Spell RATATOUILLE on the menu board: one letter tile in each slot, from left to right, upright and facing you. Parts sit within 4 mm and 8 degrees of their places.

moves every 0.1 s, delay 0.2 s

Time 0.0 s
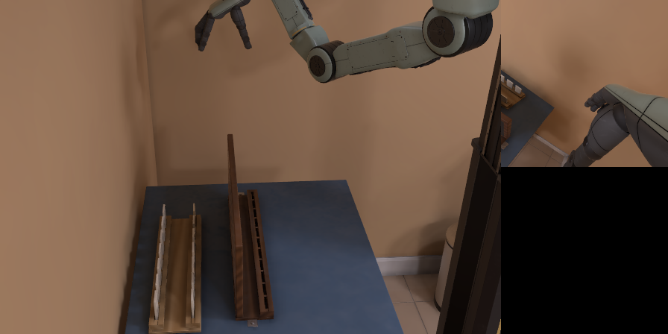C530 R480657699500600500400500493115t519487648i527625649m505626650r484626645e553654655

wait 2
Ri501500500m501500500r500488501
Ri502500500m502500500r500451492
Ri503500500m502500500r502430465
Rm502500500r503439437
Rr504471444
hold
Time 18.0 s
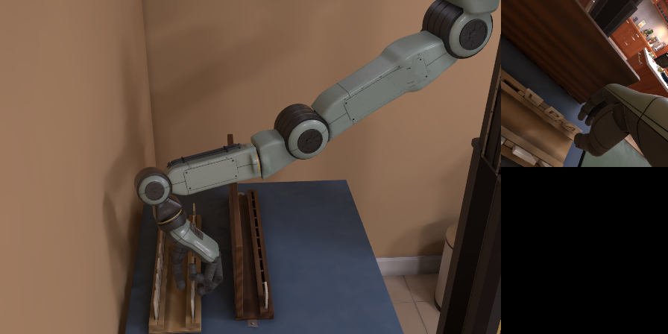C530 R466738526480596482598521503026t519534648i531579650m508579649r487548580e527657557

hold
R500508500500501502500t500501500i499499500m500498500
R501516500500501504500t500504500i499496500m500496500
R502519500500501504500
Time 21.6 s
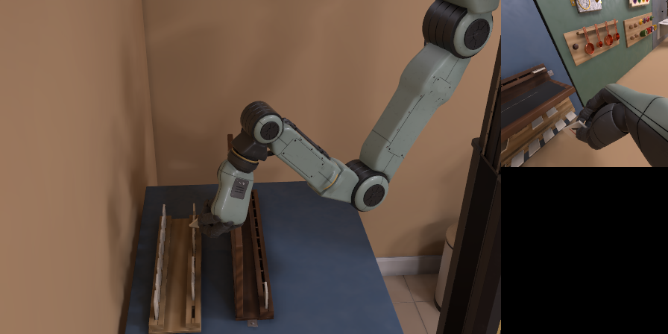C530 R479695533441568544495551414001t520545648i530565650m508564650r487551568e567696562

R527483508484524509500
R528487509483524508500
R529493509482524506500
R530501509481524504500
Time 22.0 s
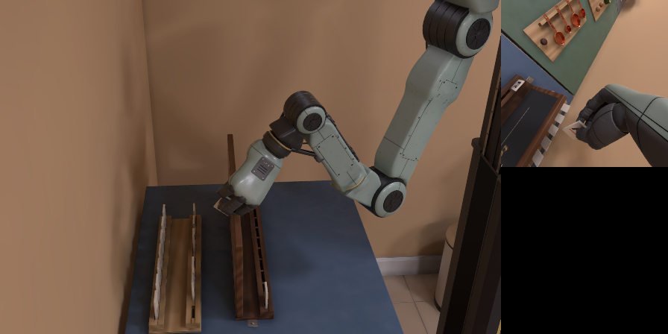C530 R492688537448572547456525414001t520545648i530565650m508564650r487551568e579702566

R529509510481524503500
R527518511481524501500
R524527511481524499500
R520537511482525498500
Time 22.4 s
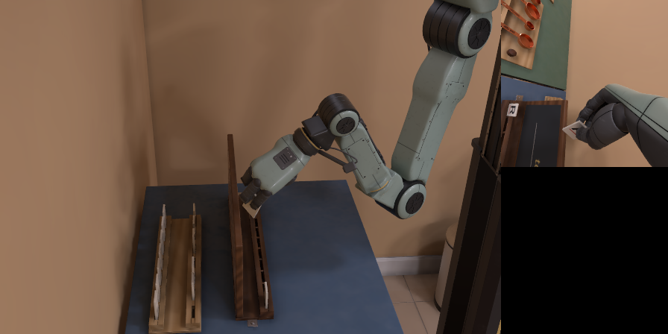C530 R506692542462583540426499432001t520545648i530565650m508564650r487551568e594707573

R516545510482525497500
R512552509483524497500
R506556507485522498500
R498557504487518499500
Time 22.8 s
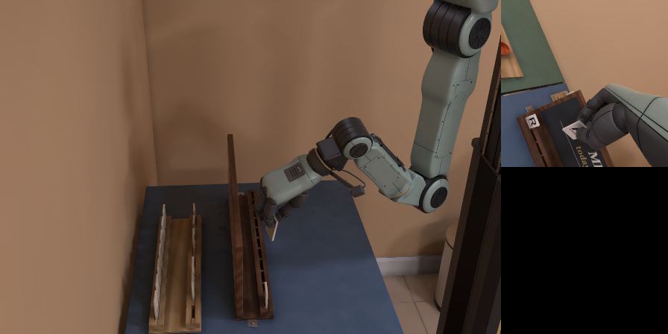C530 R514712546478594527406488467001t520545648i530565650m508564650r487551568e611709585

R493553501490514499500
R491543498494508499500
R491533496498504500500
R492524496
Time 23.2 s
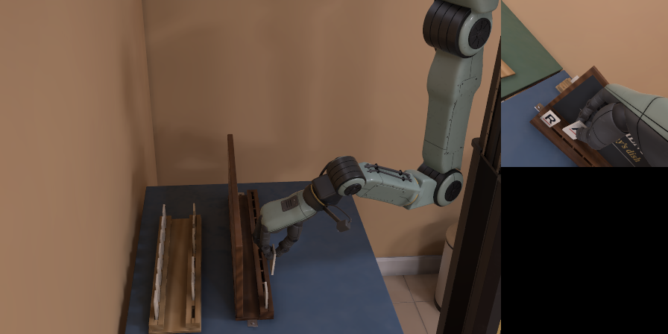C530 R512734546485598517401487490001t520545648i530565650m508564650r487551568e618709589

R495514497
R498506498
hold
hold
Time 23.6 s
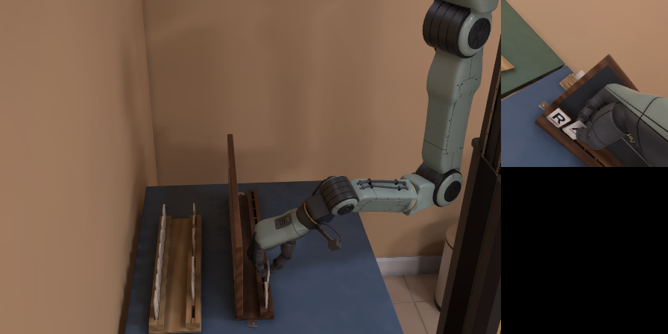C530 R510742545485597517401487491001t520545648i530565650m508564650r487551568e617709589

R499500501499499500500
R498501501498498500500
R499502501
R500503500
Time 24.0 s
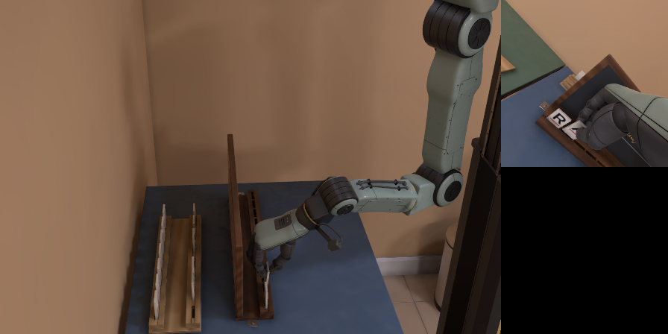C530 R509742545485598515401486490001t520545648i530565650m508564650r487551568e618709589

R500505500
R499506500t499509497m500496498
R499507500
R498508500
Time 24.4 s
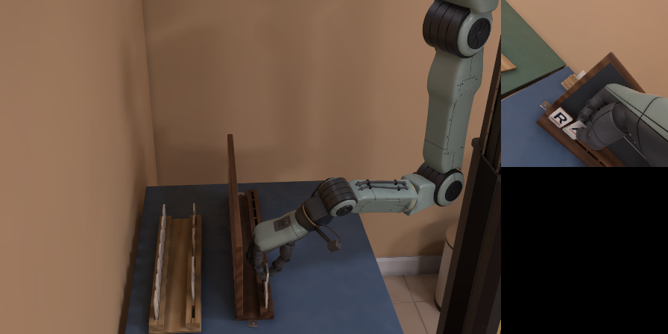C530 R509744545485598515401486490001t520545648i530565650m508564650r487551568e618709589

R498508500
R498506500
R499503500
hold
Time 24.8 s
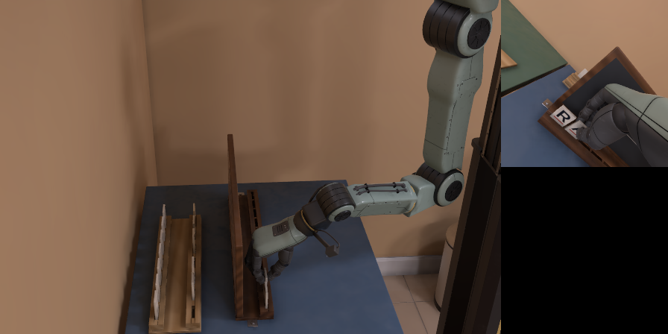C530 R508748545485598515401486490001t519545648i530565650m508564650r487551568e618709589

hold
R501499500t500504499i500498499m500498499
Rt500499500i500499500m500499500
R501499500500500501500i500501500m500501500
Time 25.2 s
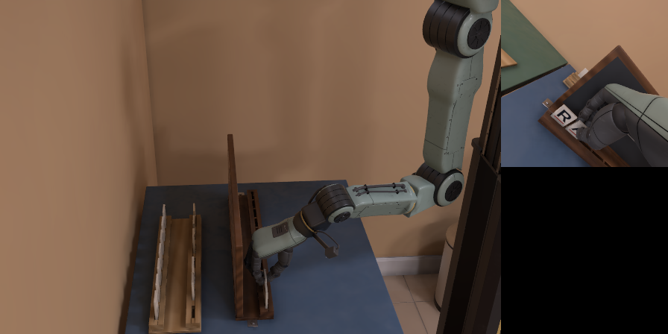C530 R508748545485598515401486490001t519545648i530565650m508565650r487551568e618709589

hold
R500500500500500501500t500500499i500501500m500501500
R500500500500500502500t500499500i500502500m500502500
Rt500495500i500505500m500505500r500500501
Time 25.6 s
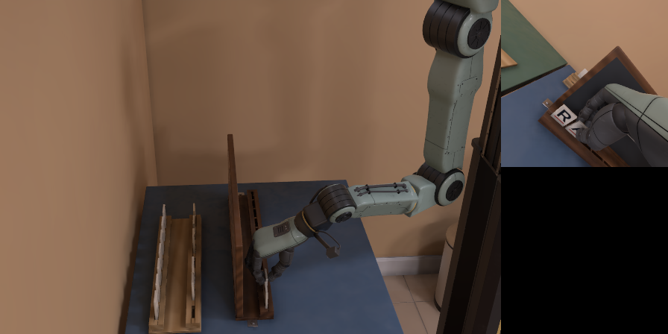C530 R509747545484598515402485490004t519543648i530566650m509566650r487551568e619709590

R501499500t500491501i500510500m500511500r500498506
R501493500t500490500i500511500m500512500r500499506
R502486500t500494500r500499506
R505479500500499500500r500499506
